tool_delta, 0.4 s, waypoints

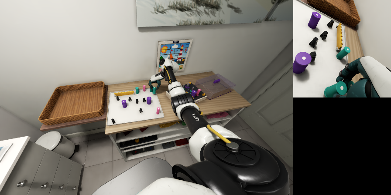R 66 557 634, 0 100 0, -97 0 23, 21, tips 15 28 124, 23 64 125, 7 65 125, -10 40 61, -21 39 55. Base. Head -29 46. Camera 640, 0 73 69, 100 0 0

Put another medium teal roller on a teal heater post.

R508424435500500496484t501513496i500495498m499492497r500500497l500501497
